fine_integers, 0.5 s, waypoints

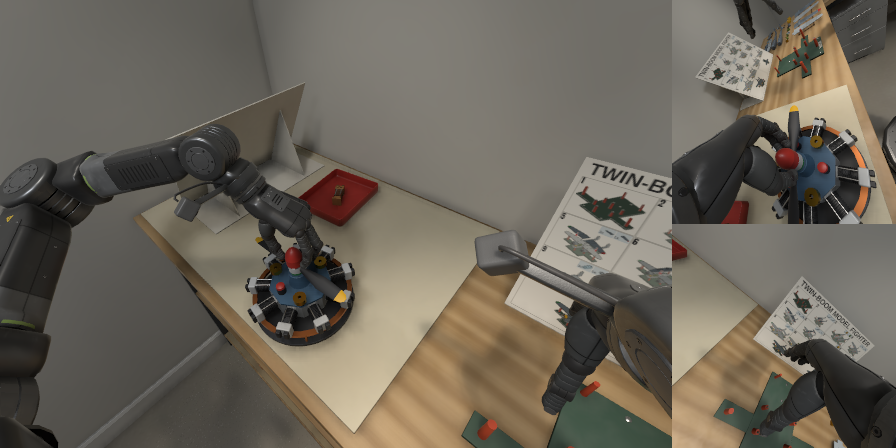R 526 -231 1075, 0 0 -100, 100 0 0, 96, tips 15 -12 123, 21 106 124, 4 106 125, -13 107 122, -28 104 102. L 477 162 988, 0 0 -100, -42 91 0, 33, tips 15 -22 124, 24 -70 125, 7 -70 126, -10 -42 56, -22 -42 51. Base. Camera 282 -162 1398, 51 53 -68, 67 -74 -8
52642,-23082,107542,-22208,-22211,-8,9600,1494,-1203,12307,2111,10564,12424,395,10633,12532,-1255,10668,12163,-2815,10436,10223,47724,16197,98800,6828,-30660,-39,3259,1470,-2248,12448,2391,-7012,12507,657,-7002,12550,-966,-4170,5636,-2185,-4181,5100,0,0,0

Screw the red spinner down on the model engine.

52772,-23102,107371,-22203,-22199,13,9600,1492,-1200,12307,2113,10562,12425,393,10631,12533,-1256,10666,12164,-2816,10434,10224,47764,16153,98715,20519,-23753,-35,3740,1465,-2053,12446,2391,-7274,12512,658,-7323,12555,-962,-4037,6415,-2165,-3997,5783,-4,-2,1
